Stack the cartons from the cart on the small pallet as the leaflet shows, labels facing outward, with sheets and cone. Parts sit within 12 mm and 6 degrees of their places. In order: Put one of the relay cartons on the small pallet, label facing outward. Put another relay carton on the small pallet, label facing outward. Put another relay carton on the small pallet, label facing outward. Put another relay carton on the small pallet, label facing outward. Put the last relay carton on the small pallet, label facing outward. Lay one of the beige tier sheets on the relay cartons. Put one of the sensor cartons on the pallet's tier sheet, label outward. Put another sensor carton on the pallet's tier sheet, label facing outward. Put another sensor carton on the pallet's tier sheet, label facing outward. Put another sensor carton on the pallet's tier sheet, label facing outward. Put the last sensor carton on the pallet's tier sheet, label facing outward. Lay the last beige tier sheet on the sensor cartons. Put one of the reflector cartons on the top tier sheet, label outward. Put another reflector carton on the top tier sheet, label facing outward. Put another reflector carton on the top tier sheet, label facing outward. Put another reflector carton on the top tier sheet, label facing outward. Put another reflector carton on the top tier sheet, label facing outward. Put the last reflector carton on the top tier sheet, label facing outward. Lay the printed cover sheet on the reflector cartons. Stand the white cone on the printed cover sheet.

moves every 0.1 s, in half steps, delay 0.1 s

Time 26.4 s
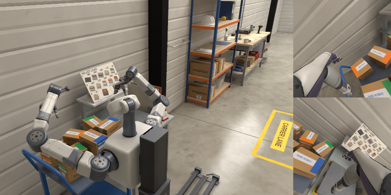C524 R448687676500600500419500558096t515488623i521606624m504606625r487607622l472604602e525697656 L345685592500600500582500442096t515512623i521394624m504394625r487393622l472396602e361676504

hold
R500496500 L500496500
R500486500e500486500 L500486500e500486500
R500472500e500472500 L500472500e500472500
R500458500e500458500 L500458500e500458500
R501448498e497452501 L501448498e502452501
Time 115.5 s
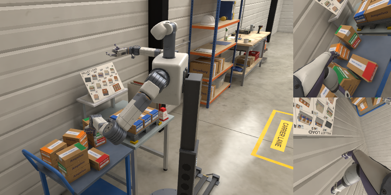C524 R422624778418469548443542430096t515488623i524605624m506606625r490540566l478539560e552628744 L405737598490599493544498410096t515528614i521379614m504378616r488378612l472384594e458668509

R559654630355574507500
R574670616356580513500
R593686597361588516500e506530494
R608692573368594515500
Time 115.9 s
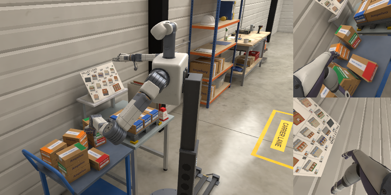C524 R436658804455536581411476461096t515488623i524605624m506606625r490540566l478539560e554632743 L405737598490599493544498410096t515528614i521379614m504378616r488378612l472384594e458668509

R617686551379600517500
R619670528391602517500
R610640516410602517500e496522495
R595604509427600516500e490518496
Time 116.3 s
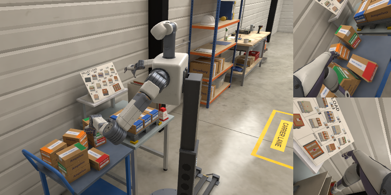C524 R461696812492589546419468549096t515488623i524605624m506606625r490540566l478539560e555638742 L405737598490599493544498410096t515528614i521379614m504378616r488378612l472384594e458668509

R574568510447594514500e480516497
R555540510459588513500e473518498
R539518512472584511500e466514498
R529502511479578511500e463512499
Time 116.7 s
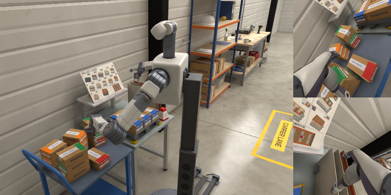C524 R476709813501599512469489594096t515488623i524605624m506606625r490540566l478539560e552641742 L405737598490599493544498410096t515528614i521379614m504378616r488378612l472384594e458668509

R521492511488572509500e464508497
R518486509492566509500e465504500
R516486505496558507500e468502499
R513484501497552505500e471502498
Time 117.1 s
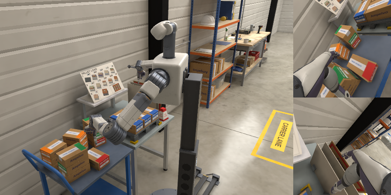C524 R481709814497600504518497598096t515488623i524605624m506606625r490540566l478539560e546643741 L405737598490599493544498410096t515528614i521379614m504378616r488378612l472384594e458668509

R513486498498546503500e472502499
R511488497498540503500e477500500
R509488496499534502500
R508490498499526502500
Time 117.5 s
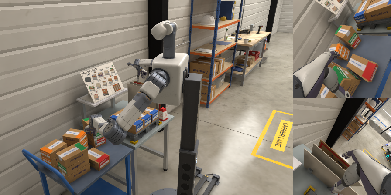C524 R483706814495600503547500588096t515488623i524605624m506606625r490540566l478539560e541643741 L405737598490599493544498410096t515528614i521379614m504378616r488378612l472384594e458668509

R507492497500520500500
R504496498500512500500
R501498498500506500500
hold
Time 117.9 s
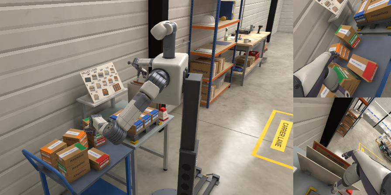C524 R484705813495600504557500582096t515488623i524605624m506606625r490540566l478539560e538643741 L405737598490599493544498410096t515528614i521379614m504378616r488378612l472384594e458668509

hold
R500520500t500505501i500493501m500494500
R500542500t500512501i500485501m500488500
R500556500t500512501i500486501m500488500
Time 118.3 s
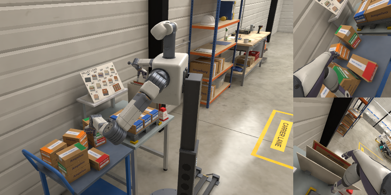C524 R484707813495600504558500582096t515490624i524601625m506603625r490540566l478539560e538643741 L405737598490599493544498410096t515528614i521379614m504378616r488378612l472384594e458668509

R501550503t500513500i500489500m500488500
R502532501t500512500i500489500m500488500
Rt500513500i500489500m500488500
R501502498t500513500i500489500m500488500
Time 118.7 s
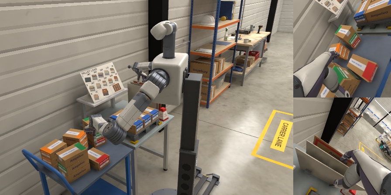C524 R484715814495600503558500582064t515507624i524584626m506587625r490540566l478539560e535647739 L405737598490599493544498410096t515528614i521379614m504378616r488378612l472384594e458668509

Rt500511500i500488500m500488500
Rt500510500i500488500m500488500
Rt500509500i500494500m500489500
Rt500507500i500496500m500495500
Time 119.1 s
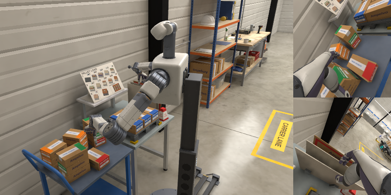C524 R484715814495600504558500582036t515520624i524570626m506572625r490540566l478539560e535647739 L405737598490599493544498410096t515528614i521379614m504378616r488378612l472384594e458668509

Rt500503500m500497500
Rt500499500i500498500
R500508500t500506499i499495499m500495499r500500499l501500499
R498526499t500503499i500498499m500498499r500499500
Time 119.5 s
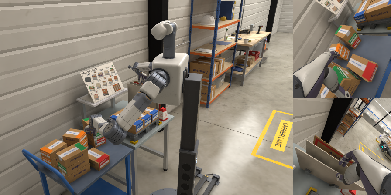C524 R484715814495600504558500582028t515524624i524567626m506568625r490540566l478539560e535647739 L405737598490599493544498410096t515528614i521379614m504378616r488378612l472384594e458668509

R497542498498502499500t500501500i500501500m501500500r500500501
R498548499r500500501
R498546499m500502501
R500542500
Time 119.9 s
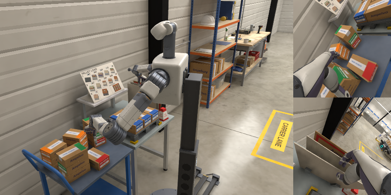C524 R484723813495600503558501581026t515526624i524567625m507567625r490540566l479539559e531650737 L405737598490599493544498410096t515528614i521379614m504378616r488378612l472384594e458668509

R500532500
R500516500
hold
hold
